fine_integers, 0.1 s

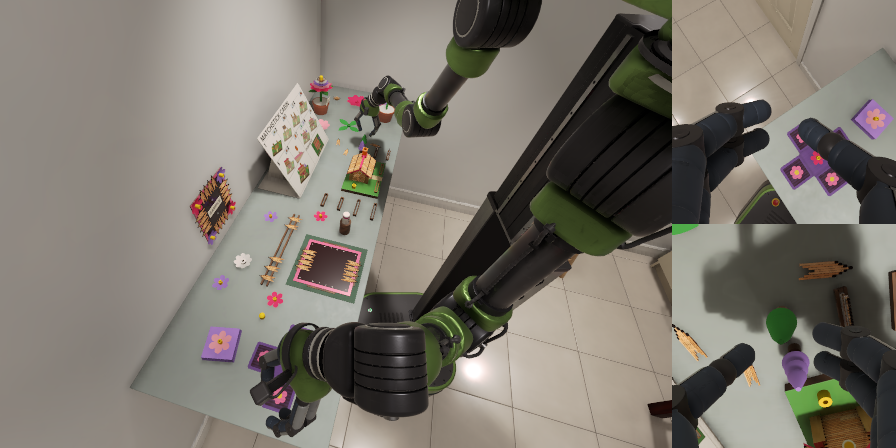R 208 -745 99, 0 0 -100, -87 49 0, 41, tips 0 -30 145, 12 29 147, -12 29 147. L 482 398 421, 43 30 -85, 57 -82 0, 20, tips 0 19 145, 12 -18 147, -12 -18 147. Base. Camera 418 459 935, -5 -61 -79, -100 2 5
20755,-74550,9920,-15883,27042,-1,4133,0,-2974,14538,1152,2856,14681,-1151,2883,14659,48178,39757,42108,-27414,-8570,-7767,1961,0,1913,14548,1151,-1758,14684,-1152,-1758,14684,0,0,0

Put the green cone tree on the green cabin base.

21050,-74652,6629,-15925,27108,94,4115,0,-2981,14534,1152,2909,14650,-1151,2868,14651,48182,39761,42101,-27426,-8579,-7761,1968,0,1939,14556,1152,-1794,14716,-1152,-1795,14716,-3,-14,1
